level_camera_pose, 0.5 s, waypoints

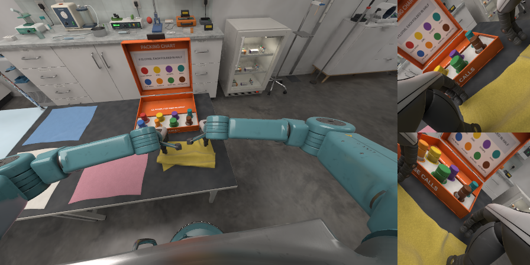R 26 495 353, 0 100 0, -14 0 99, 47, tips 15 16 124, 21 78 125, 4 78 125. L -147 498 317, 0 100 1, 14 1 -99, 49, tips 15 -15 124, 21 -79 125, 5 -79 125. Base. Head -8 52. Camera 525, 0 79 62, 100 0 0
R506624338500600500486500599047t500500500i500500500m500500500 L463624329500600501514501401049t500500500i500500500m500500500 B500500500 E500500

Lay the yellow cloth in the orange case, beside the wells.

R507627340500600500486500599047 L463627329500600502514502401049
